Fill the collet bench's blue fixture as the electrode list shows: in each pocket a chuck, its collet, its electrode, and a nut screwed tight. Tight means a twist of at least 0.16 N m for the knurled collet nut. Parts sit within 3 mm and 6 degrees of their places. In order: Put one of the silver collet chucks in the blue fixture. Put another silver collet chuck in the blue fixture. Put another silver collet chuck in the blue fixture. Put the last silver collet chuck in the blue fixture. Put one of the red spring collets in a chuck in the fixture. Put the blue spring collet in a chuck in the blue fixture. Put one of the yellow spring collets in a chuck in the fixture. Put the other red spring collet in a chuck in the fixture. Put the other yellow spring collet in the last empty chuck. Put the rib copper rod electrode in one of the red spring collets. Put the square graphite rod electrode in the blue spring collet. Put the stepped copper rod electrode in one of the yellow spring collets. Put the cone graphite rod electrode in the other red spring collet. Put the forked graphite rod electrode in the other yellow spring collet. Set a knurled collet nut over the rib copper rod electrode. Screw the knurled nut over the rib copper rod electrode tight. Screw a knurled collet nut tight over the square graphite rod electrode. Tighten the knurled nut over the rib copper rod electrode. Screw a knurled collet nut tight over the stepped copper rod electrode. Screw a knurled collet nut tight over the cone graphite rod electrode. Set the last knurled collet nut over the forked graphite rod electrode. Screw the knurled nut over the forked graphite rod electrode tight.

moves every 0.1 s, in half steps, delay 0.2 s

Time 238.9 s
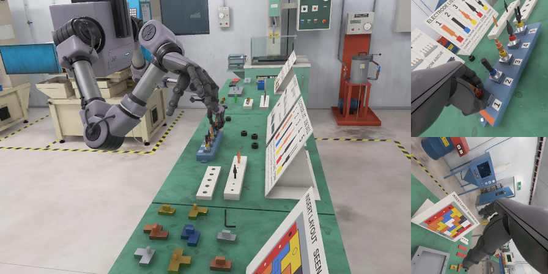C522 R491556432492582443589481460096t515488623i526605624m505606625r484606622l460602603e425583470 L506651658501600500432500573024t514472624i522432625m505433625r488457556l472460551e413584691

L501500501499548501500
L500500500499530501500
hold
L499502501501502501500
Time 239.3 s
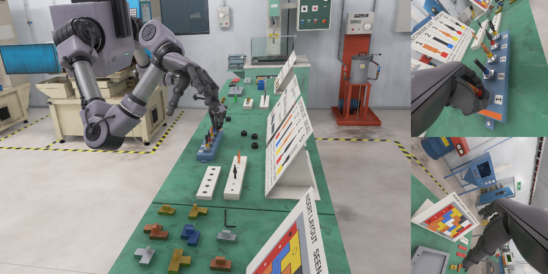C522 R492556432492582443589481460096t515488623i526605624m505606625r484606622l460602603e425583470 L506651658501600500458501591024t515472624i522432625m505434625r488457556l472460551e421583691

hold
hold
L499500501500516500500
L499500501500528500500
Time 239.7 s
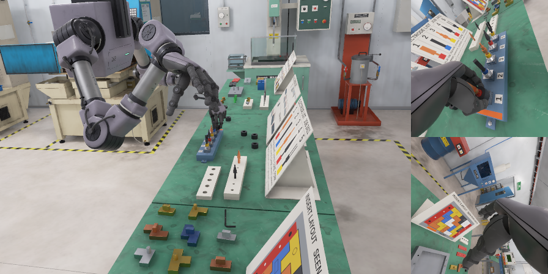C522 R491556432492582443589481460096t515488623i526605624m505606625r484606622l460602603e425583470 L506651658500600500459500591024t515472624i522432625m505434625r488457556l472460551e421583691

L499500501500522500500
hold
hold
Lt500482494i499511497m500508497
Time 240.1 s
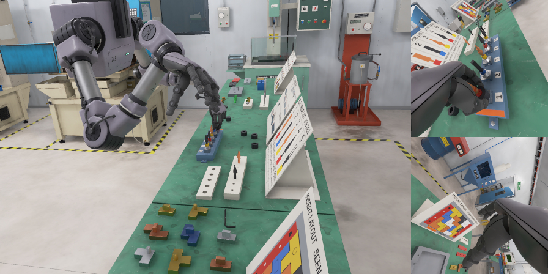C522 R491556432492582443589481460096t515488623i526605624m505606625r484606622l460602603e425583470 L506651658501600500471500596024t516472624i522432625m505434625r488457556l472460551e424584690

L497500500501498501500t500494498i500504499m500503499
Lt500501500i500499500m500499500
L497500500500490500500
L497500500500454500500t500501500i500499500m500499500
L497500500500414500500
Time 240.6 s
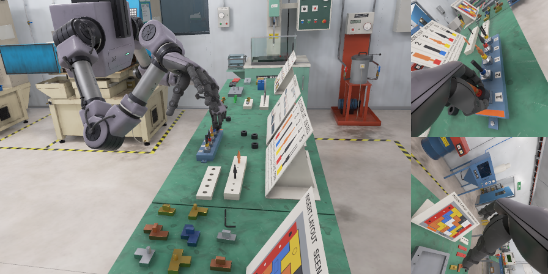C522 R492556432492582443589481460096t515488623i526605624m505606625r484606622l460602603e425583470 L506651658500600500468500595028t516474624i523430625m505432625r488457556l472460551e423584690

L497500500500396500500t500503500i500497500m500498500
L500500497499392499500t500505500i500495500m500495500r500501503l500501502
L500498497500392497500t499505500r500502506l500501504
L500498494501394496500i500498500r500503507l500501504
